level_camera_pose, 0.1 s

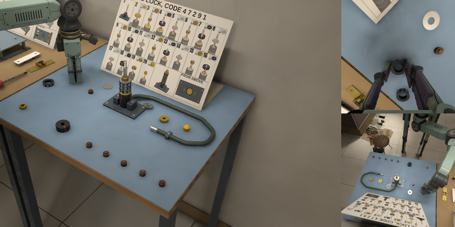R -282 658 1041, 0 100 0, 32 0 -95, 37. Base. Camera 679, 5 61 79, 100 -8 0
R429665510500600500532500405037 B500500500

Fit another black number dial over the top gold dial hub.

R429664510500600500532500405029
